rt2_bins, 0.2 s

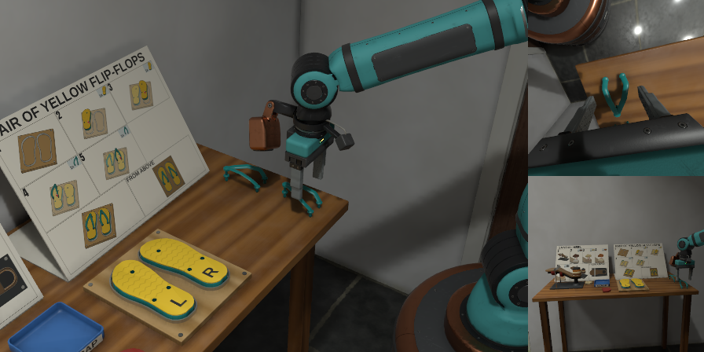R 491 174 66, 1 0 -100, 13 99 0, 75. Camera 108 1208 827, 35 -75 -56, -90 -43 1

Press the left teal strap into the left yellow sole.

0 128 128 111 127 130 128 82
